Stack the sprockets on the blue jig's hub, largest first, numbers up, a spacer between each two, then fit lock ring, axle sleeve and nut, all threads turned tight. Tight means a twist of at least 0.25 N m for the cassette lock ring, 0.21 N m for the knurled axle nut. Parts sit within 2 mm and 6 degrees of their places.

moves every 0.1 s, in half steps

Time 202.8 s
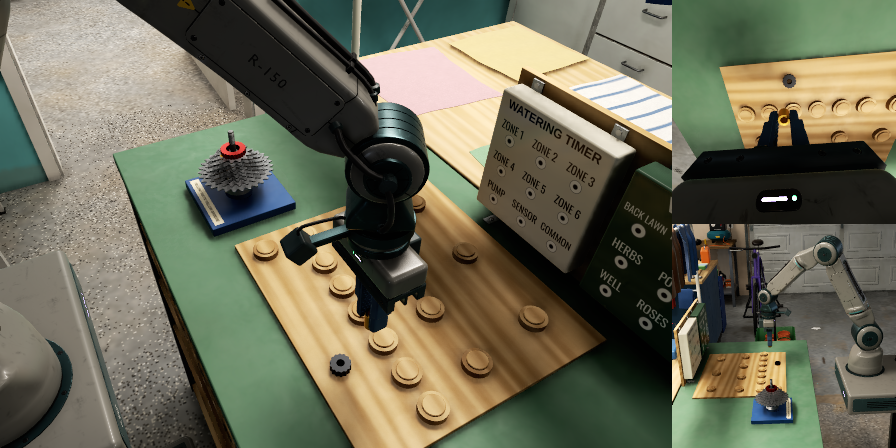C542 R510619342501600500452500588016e440508343

R480378535
R465398561
R447432590
R435464608
R428488617
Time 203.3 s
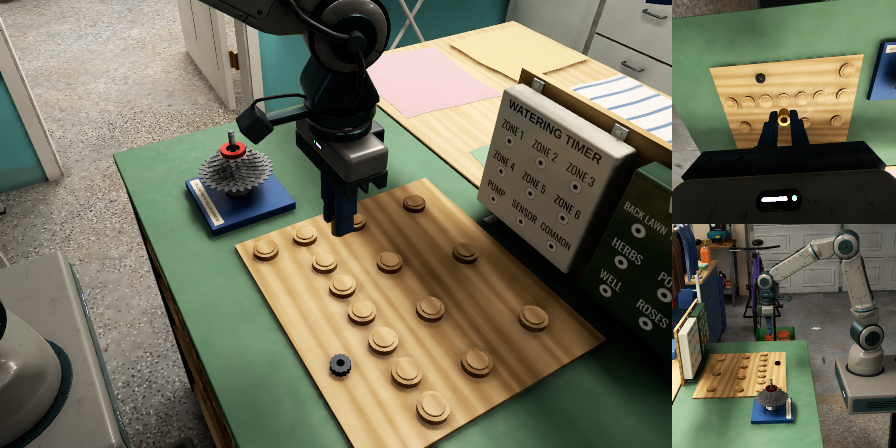C542 R499597361501600500452500588016e423502339

R427498620
R427502620
R427504620
R429504619
R427504620
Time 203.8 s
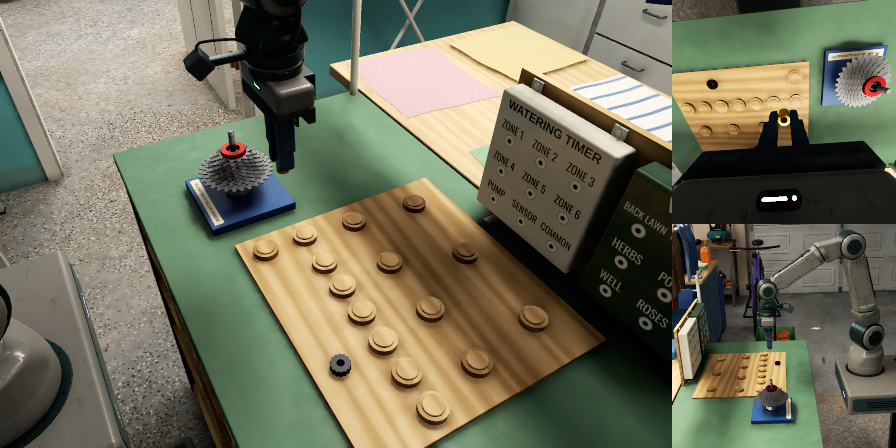C542 R481597392501600500452501588016e418502343

R426504618
R426504618
R430504617
R433506613e495516559
R444514593
